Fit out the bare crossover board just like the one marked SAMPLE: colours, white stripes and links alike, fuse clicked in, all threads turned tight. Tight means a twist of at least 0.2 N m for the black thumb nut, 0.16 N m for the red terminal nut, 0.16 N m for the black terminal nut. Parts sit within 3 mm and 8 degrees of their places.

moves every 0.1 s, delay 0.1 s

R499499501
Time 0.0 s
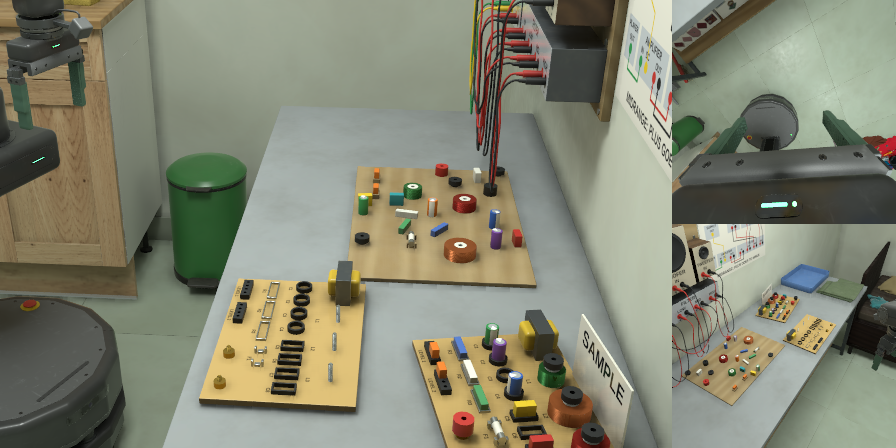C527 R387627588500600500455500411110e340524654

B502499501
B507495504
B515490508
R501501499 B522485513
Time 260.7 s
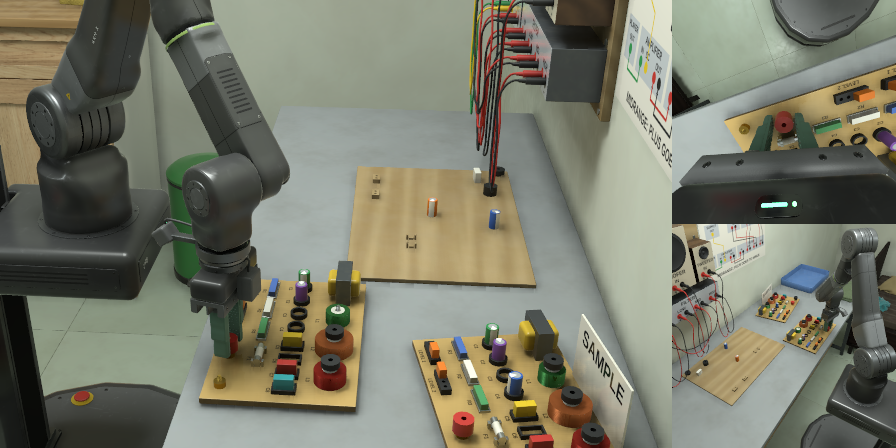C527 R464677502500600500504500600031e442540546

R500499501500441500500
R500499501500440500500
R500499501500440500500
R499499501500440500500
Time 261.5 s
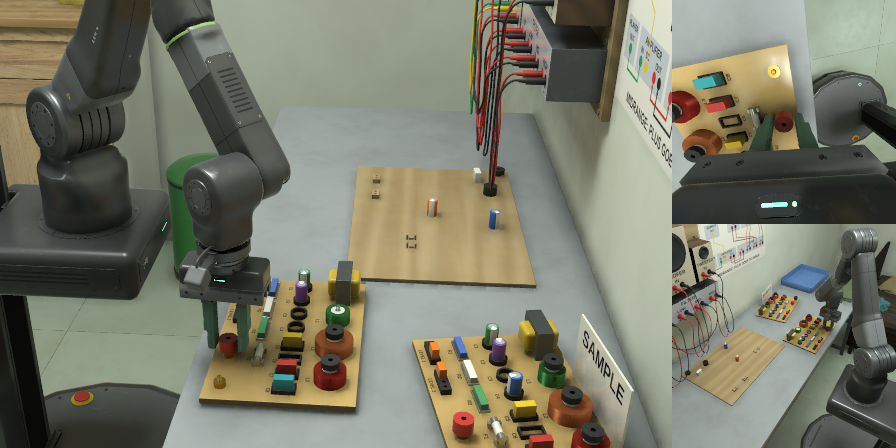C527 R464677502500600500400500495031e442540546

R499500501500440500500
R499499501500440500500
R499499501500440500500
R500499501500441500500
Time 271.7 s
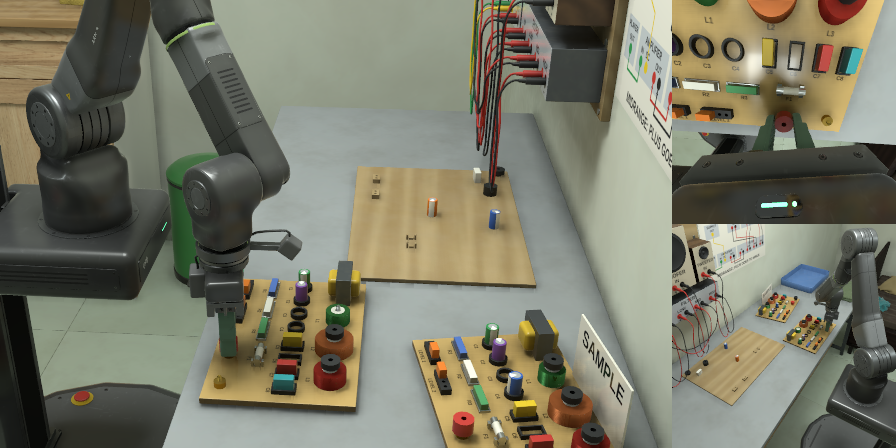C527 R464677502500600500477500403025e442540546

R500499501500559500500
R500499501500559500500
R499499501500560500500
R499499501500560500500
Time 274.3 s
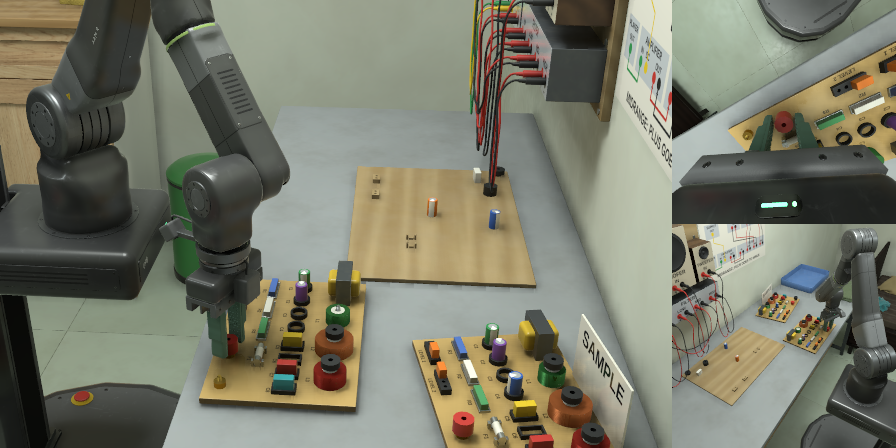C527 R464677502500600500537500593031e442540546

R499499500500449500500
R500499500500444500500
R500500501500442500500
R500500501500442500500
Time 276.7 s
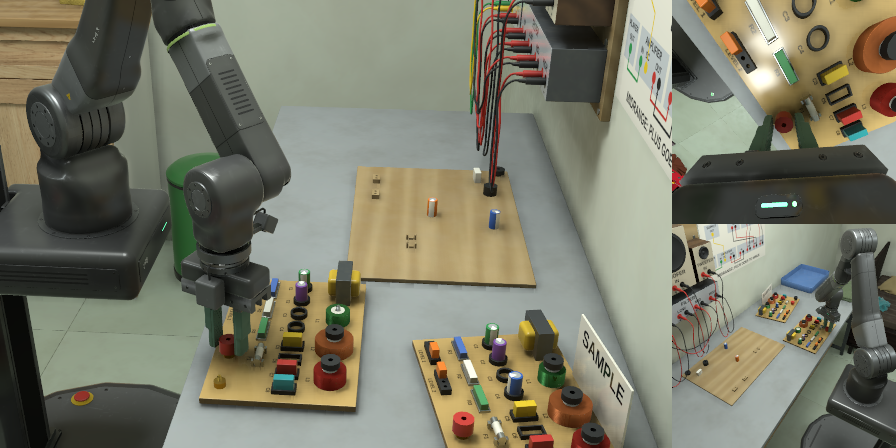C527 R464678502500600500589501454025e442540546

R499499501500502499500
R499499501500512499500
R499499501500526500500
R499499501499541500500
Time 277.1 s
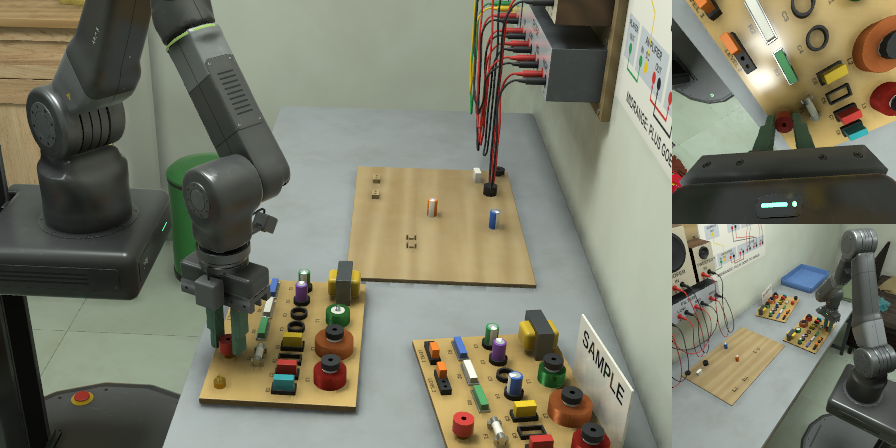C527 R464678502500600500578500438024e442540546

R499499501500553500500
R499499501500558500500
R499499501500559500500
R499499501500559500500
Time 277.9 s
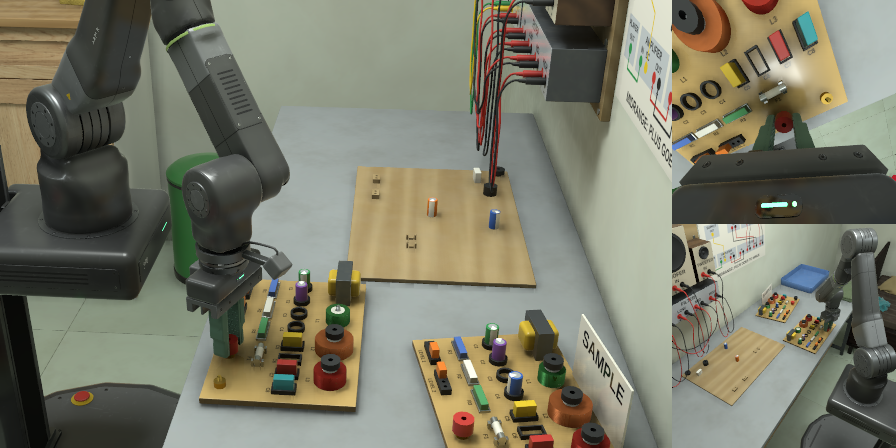C527 R464678502500600500437500423024e442540546

R499499501500560500500
R499499501500560500500
R499499501500559500500
R499499501500559500500
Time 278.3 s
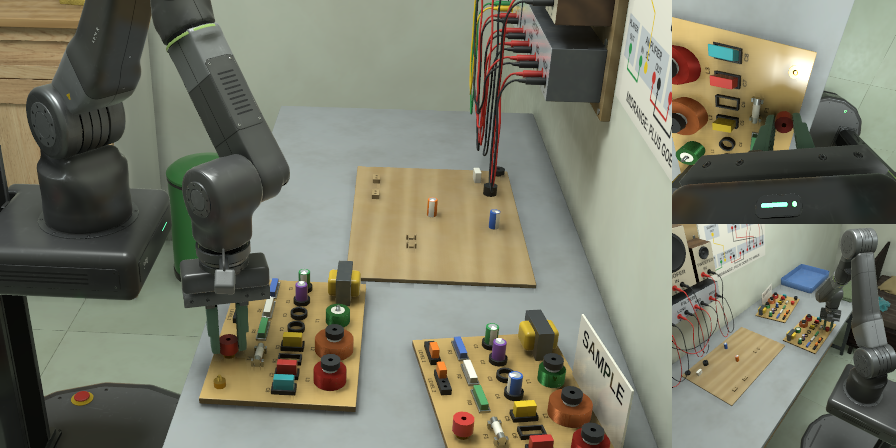C527 R464678502500600500400500500024e442540546

R499499501500559500500
R499499501500560500500
R500499501500558500500
R500499501500548500500
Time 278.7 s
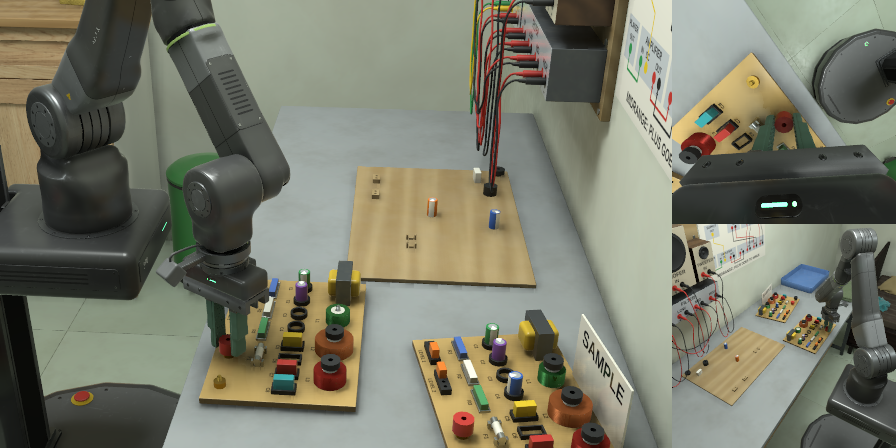C527 R464678502500600500435500576026e442540546

R499499501500535500508
R499499501500520500500
hold
hold
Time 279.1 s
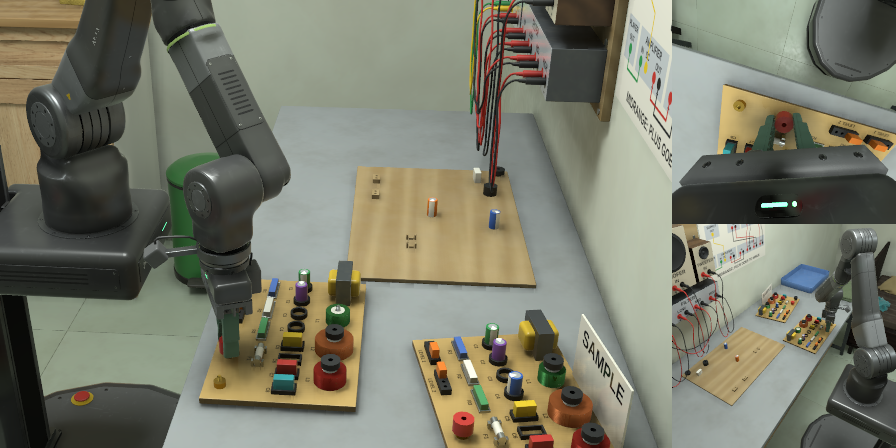C527 R464678502500600500473500596034e442540546

hold
hold
R499491500
R500481501
R501472503
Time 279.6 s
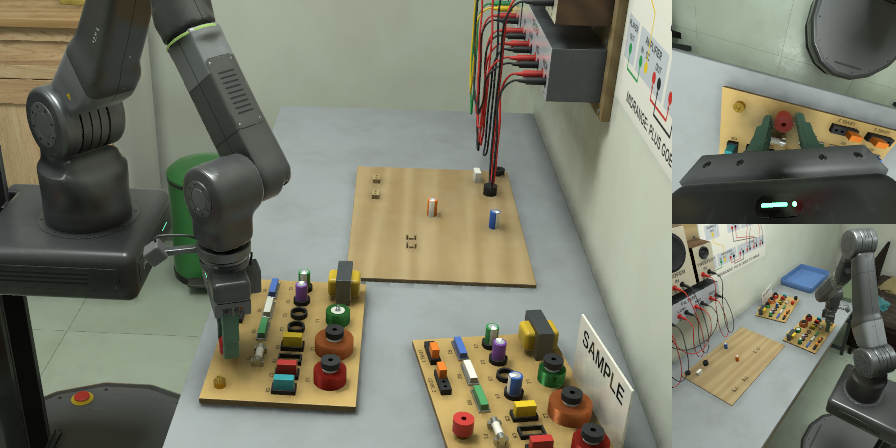C527 R464675502500600500473500596034e440538548

R504470507500499500496
R511474517500490500500
R519481527500478500500
R523489533500469500500
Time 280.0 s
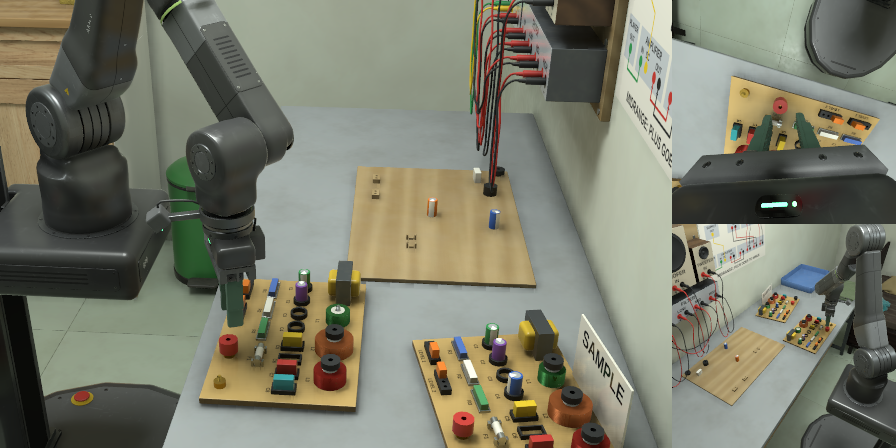C527 R467664507500600500463500593031e436533557

R525495534500464500500
R524499534501462500500
R524500534501462500500
R524500534501462499500
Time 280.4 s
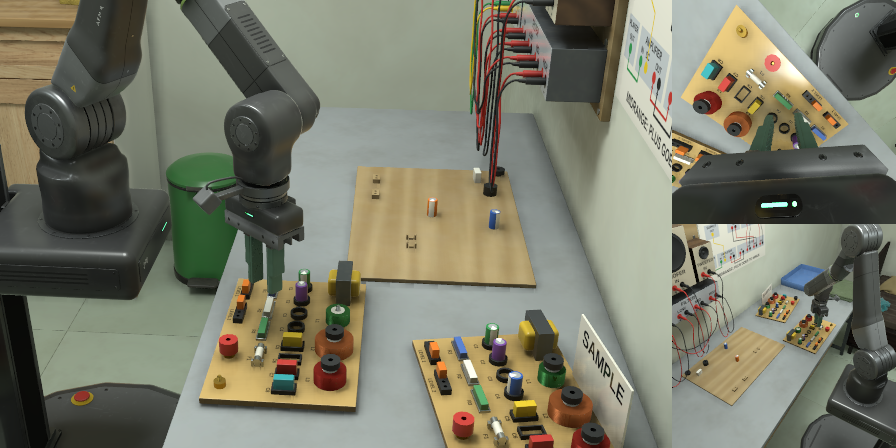C527 R478662521499600500421500561030e439532565

R525499535500462499500
R525499534500462500500
R525499534500462500500
R524500534501462500500
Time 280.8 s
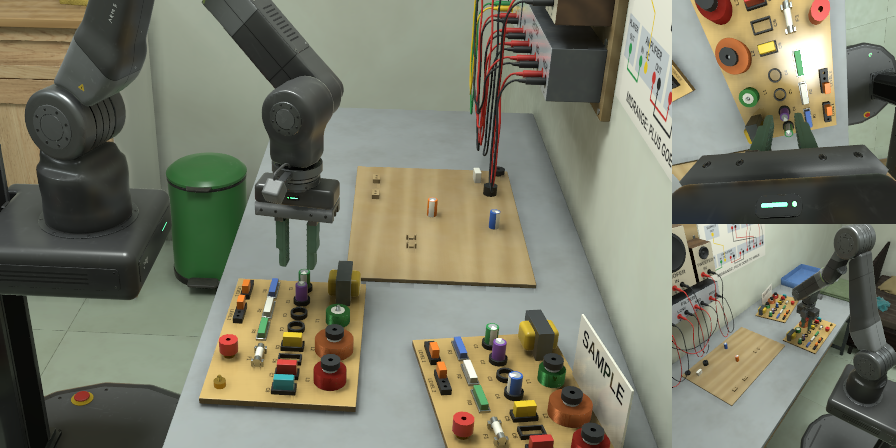C527 R491662537500600499400500501030e443532573

R524500534501462500500
R524499534501462500500
R524499534501462499500
R524499534501462499500
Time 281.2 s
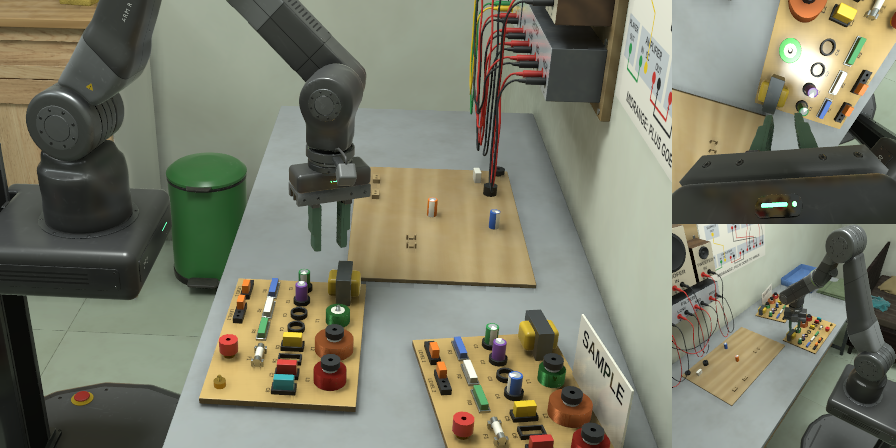C527 R500662550499600500412499453030e448533579

R523499532500464500500
R518500526500471500500
R512500518500480500500
R506499509501490499500
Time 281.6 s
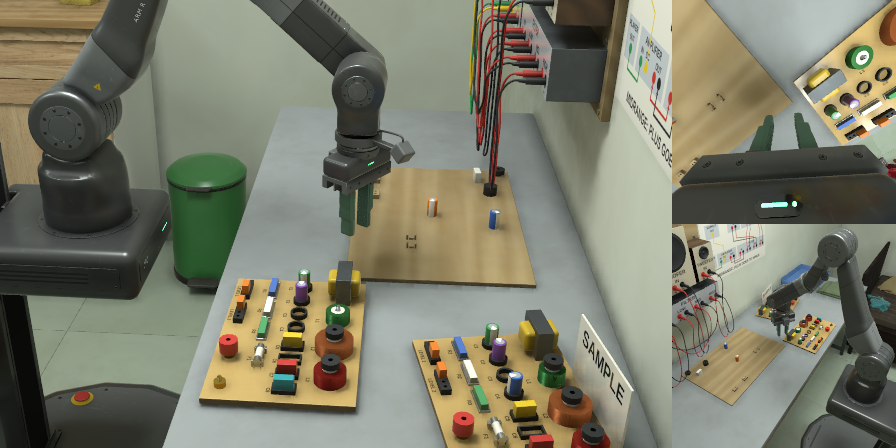C527 R509662562499600500443499418030e452535585

R502499503501497499500
hold
R499499500500500500500
hold
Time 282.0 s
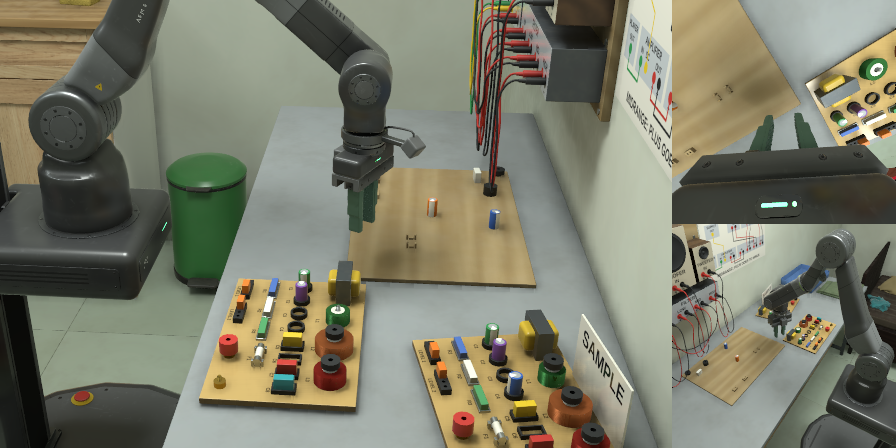C527 R510662564500600500448500414030e452535585

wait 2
Re497502500
hold
Re494505501
Re493506501
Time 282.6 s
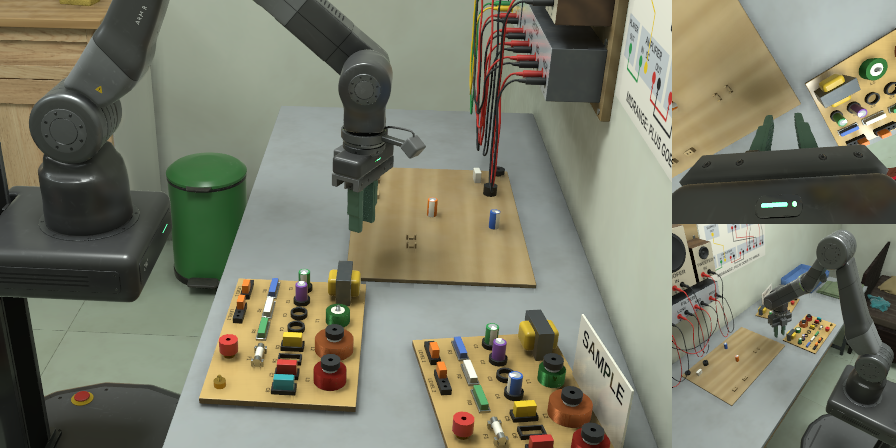C527 R510662564500600500448500414030e450536585

R499499500e493507501
Re493506501
Re492508501
Re491509501
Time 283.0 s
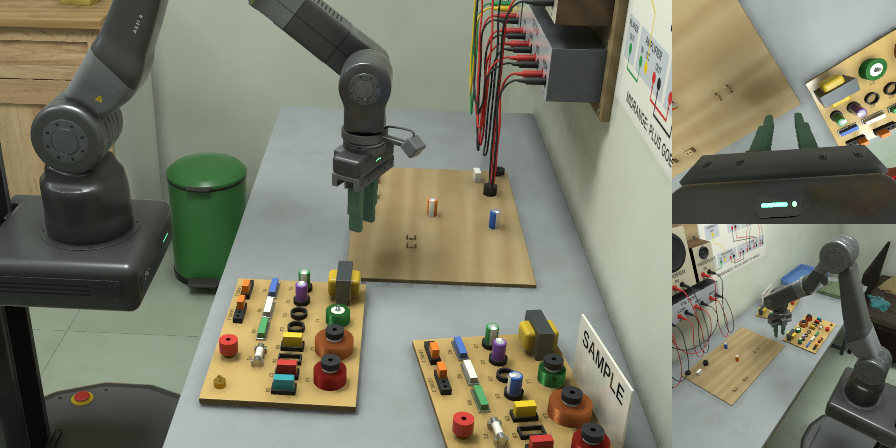C527 R510662563500600500448500414030e447539586

Re490510501
Re490511501
Re489512501
Re489513501
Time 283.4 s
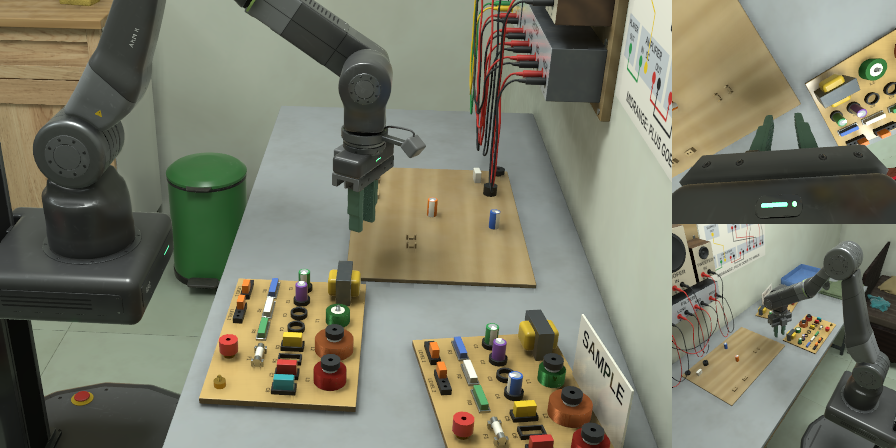C527 R510662563500600500448500414030e443544586

Re489514501
Re488514501
Re489515501
Re489516501
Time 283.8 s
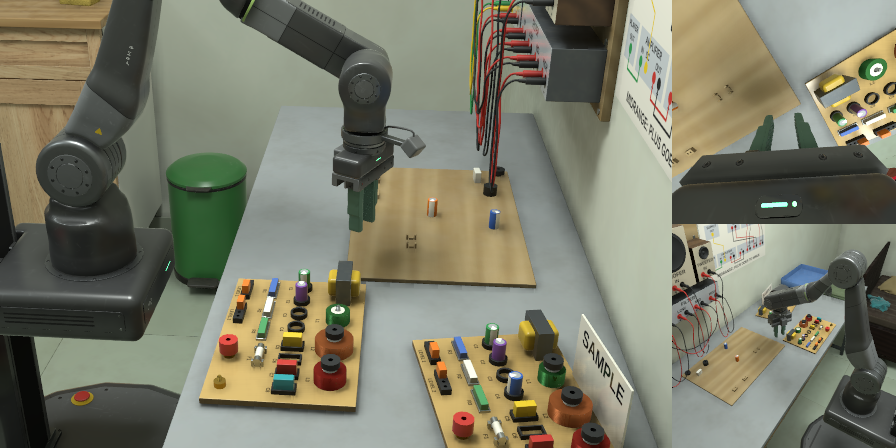C527 R510662563500600500448500414030e438550586

Re489516501
Re489516501
Re490517501
R499499500e490518501
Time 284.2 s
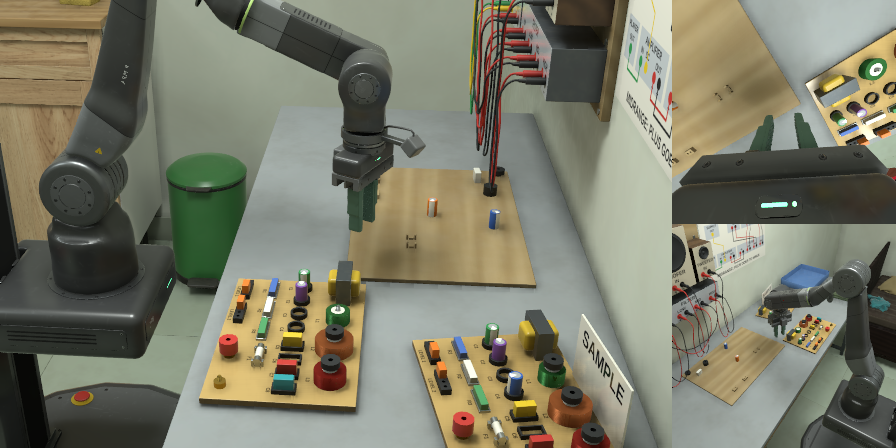C527 R510662563500600500448500414030e433557587

Re490518501
Re491518501
Re492518501
Re492518501
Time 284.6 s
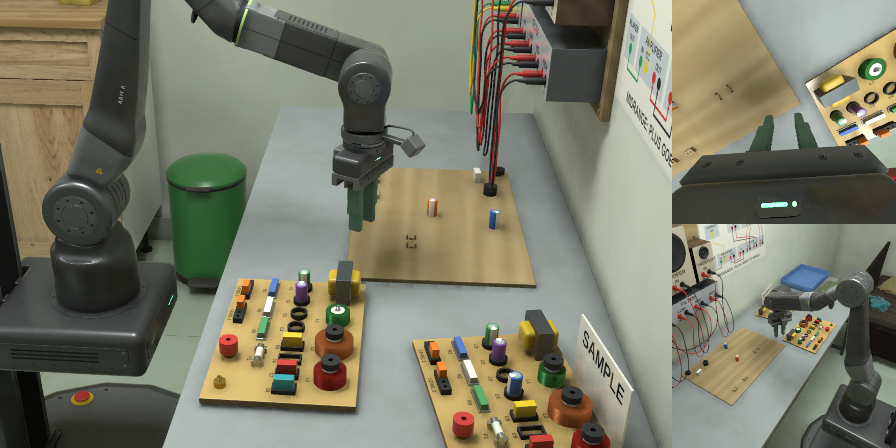C527 R510662563500600500448500414030e429565587

Re493518501
Re493518501
Re494519501
Re494519501
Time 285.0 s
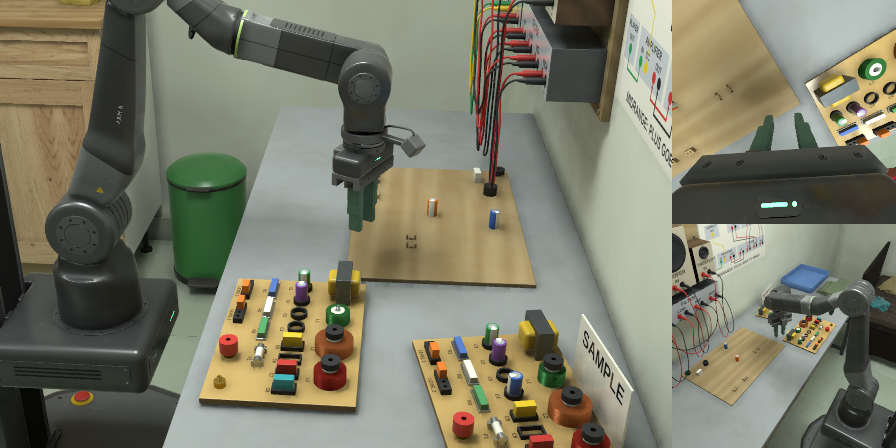C527 R510662563500600500448500414030e426573587

Re494519501
Re495519501
Re496519501
Re496519500
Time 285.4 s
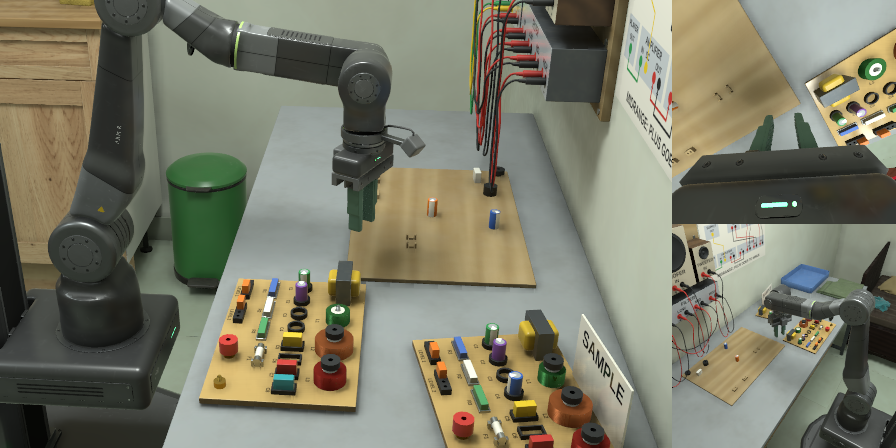C527 R510662563500600500448500414030e424581588

Re496519500
Re497520500
Re497520500
Re498520500
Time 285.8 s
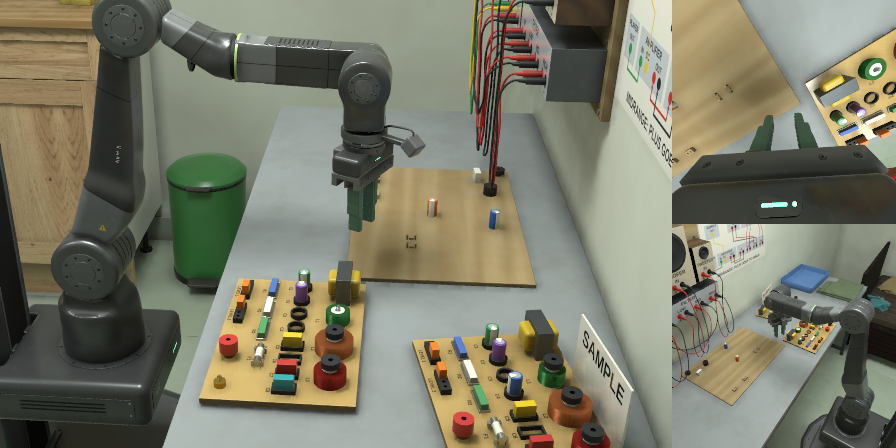C527 R510662563500600500448500414030e422589588

Re498518500
R500501500e499515500
Re500513500
Re500511500
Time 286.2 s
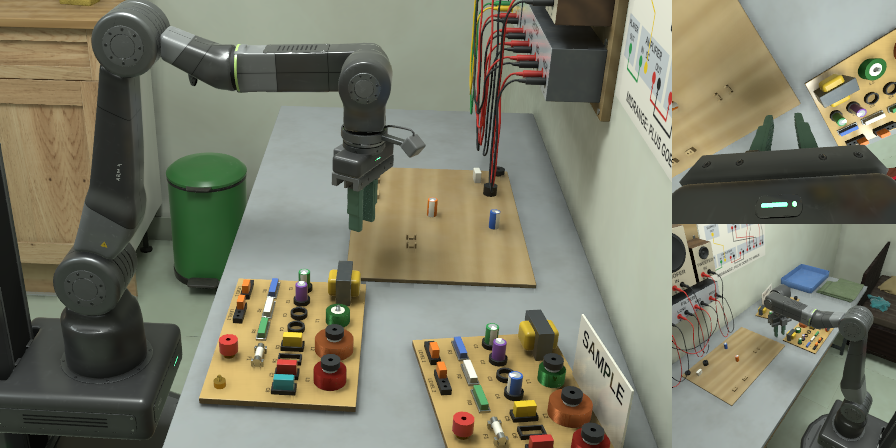C527 R510662563500600500448500414030e421596588

Re499510500
Re499508500
Re500507500
hold
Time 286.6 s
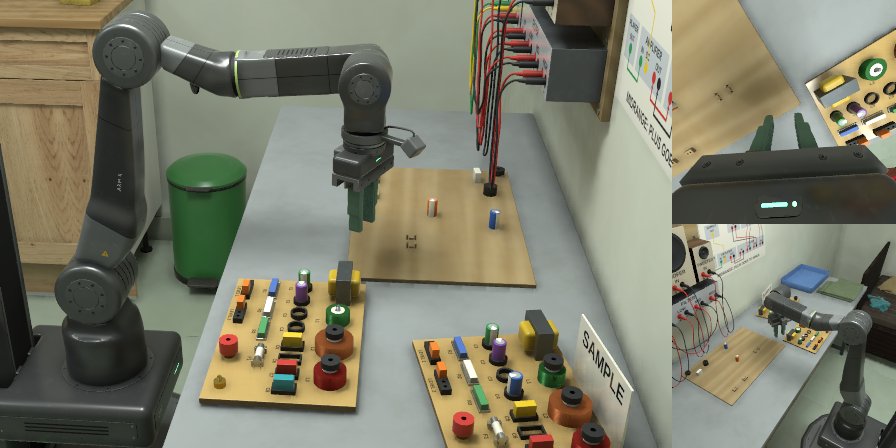C527 R510662563500600500448500414030e421600588

Re500504500
hold
hold
hold
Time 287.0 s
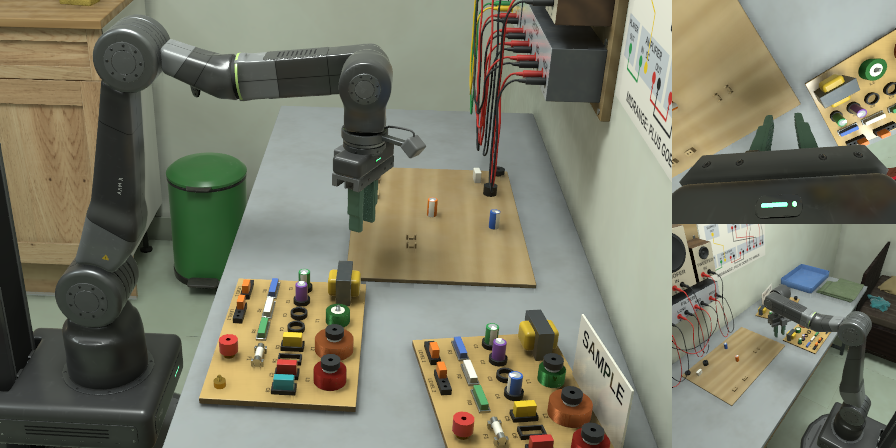C527 R510662563500600500448500414030e421601588

hold
R506501506498498496500
R513501512496496493500
R518500517494495490500
R521500518494494489500
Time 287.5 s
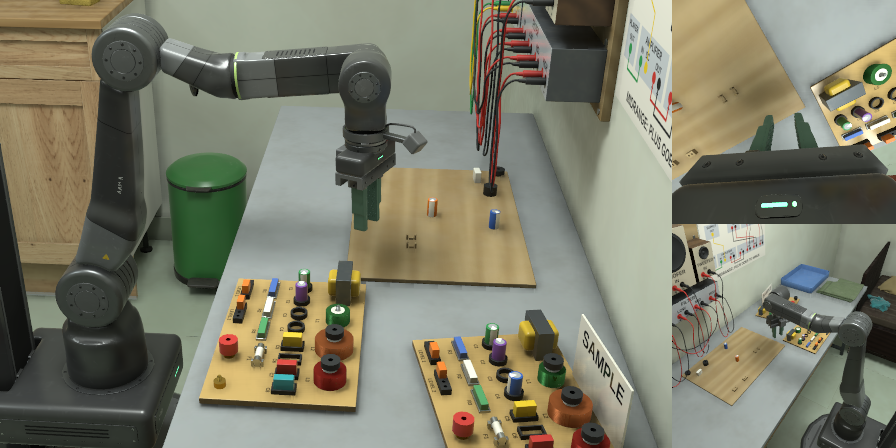C527 R515662568509600495452500412030e420600590

R521500519494493488500
R521500520495494488500
R521500520495494488500
R522500519495494487500
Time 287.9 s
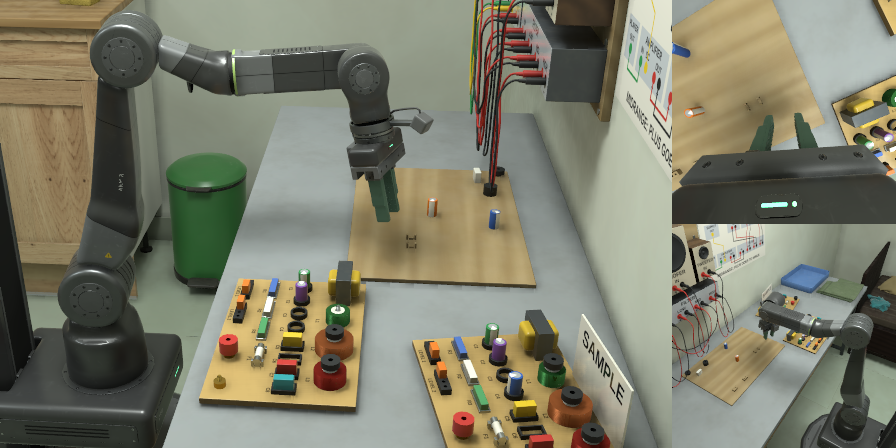C527 R525663576526596489461500408030e418600592

R522500519495494487500
R522500519496494487500
R522500520496493487500
R522499520496493487500
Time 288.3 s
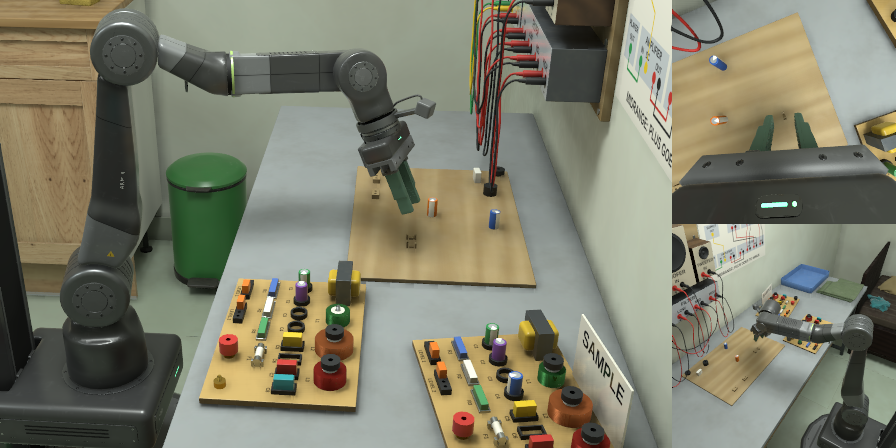C527 R535663584545588486470500405030e417600594

R521499520497494487500
R521499520497494487500
R522499519497494487500
R522500519497494487500
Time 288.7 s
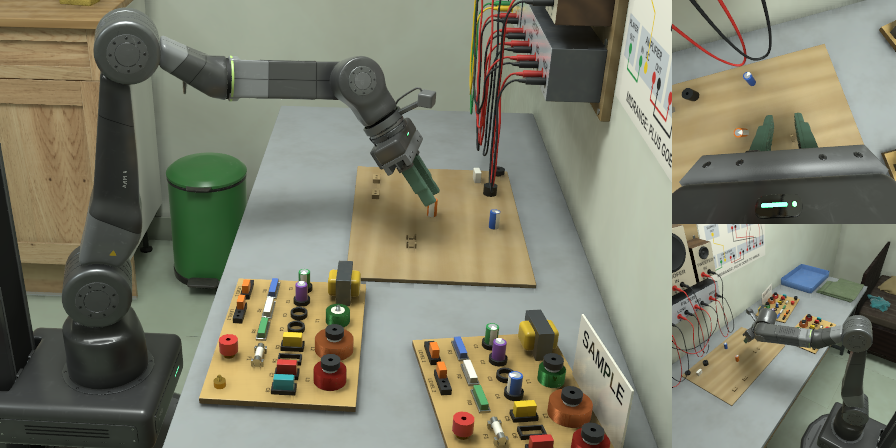C527 R543663592560579486477500403030e418600596

R522501518498494487500
R523503518498494487500
R526509515499496492500
R528514511500498497500
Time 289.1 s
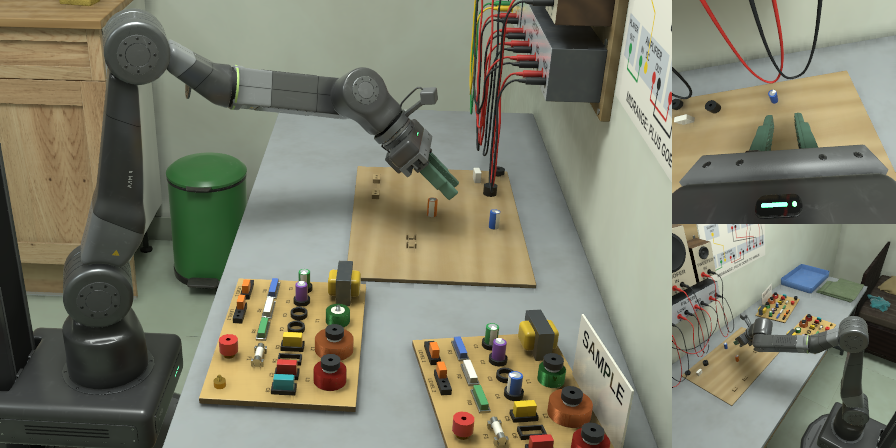C527 R555665600574566489486499401030e424602598

R524515505
R516513500
R508507498500500499500
hold
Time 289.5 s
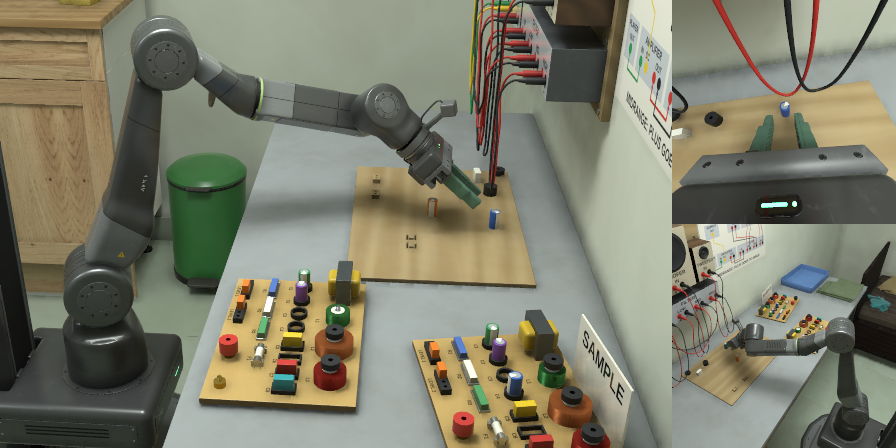C527 R563670601574566489486500401030e432605600

hold
hold
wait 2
R498499499
hold
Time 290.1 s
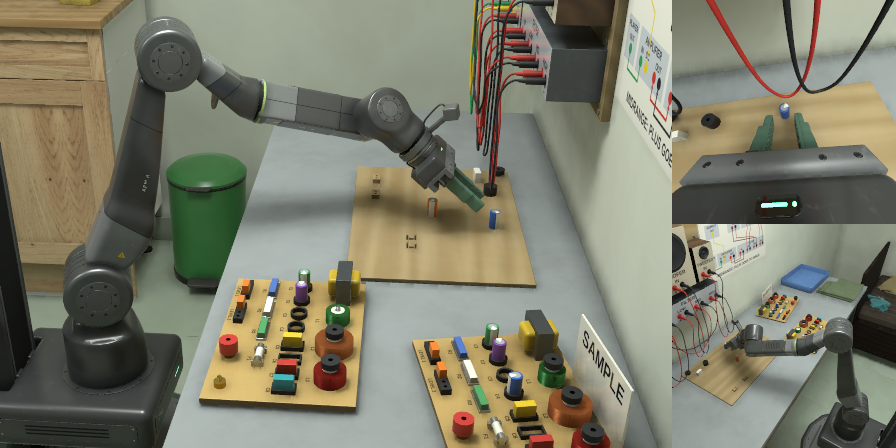C527 R563670601575566489486500401030e432604600

hold
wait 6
R503502499
R507505498
R510507498
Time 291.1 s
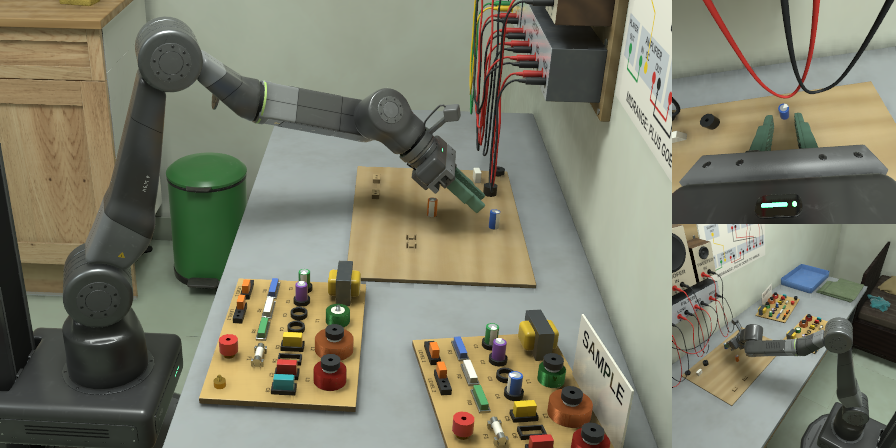C527 R564671601575566489486500401030e434605600

R510507499
R510507499
R510507498
R509507498
